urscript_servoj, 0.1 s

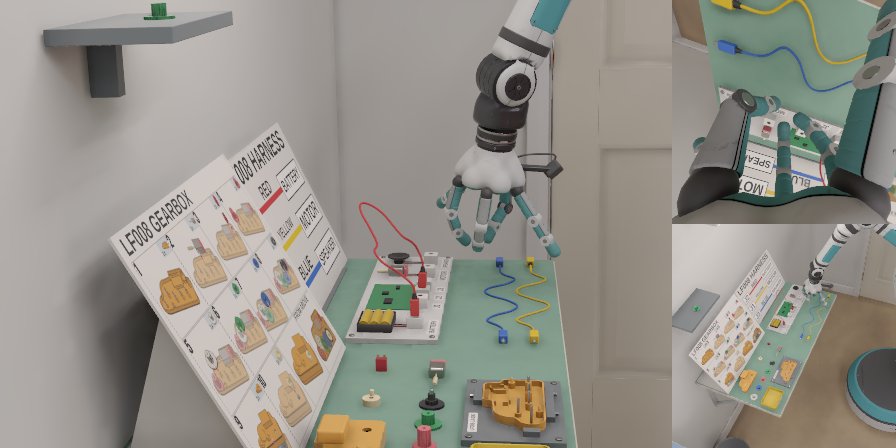R joints 13 49 105 -26 19 -24, 583 -156 76, 11 -17 -98, 82 58 -1, 24, tips 0 -20 146, 113 -36 129, 12 16 147, -12 16 146, -109 -35 132. Torso joints 778. Camera 1033 1455 521, -14 -96 -24, -99 15 -4
servoj([0.2256, 0.8533, 1.8288, -0.4496, 0.3361, -0.4250])
rq_move(217)
set_thumb([0.000, -0.020, 0.146])
set_index([0.113, -0.036, 0.129])
set_middle([0.012, 0.016, 0.147])
set_ring([-0.012, 0.016, 0.146])
set_little([-0.109, -0.035, 0.132])
set_torso([0.778])

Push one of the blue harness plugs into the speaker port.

servoj([0.1971, 0.8906, 1.7721, -0.6291, 0.5053, -0.4692])
rq_move(216)
set_index([0.113, -0.036, 0.130])
set_middle([0.012, 0.016, 0.146])
set_ring([-0.011, 0.016, 0.146])
set_little([-0.113, -0.037, 0.128])
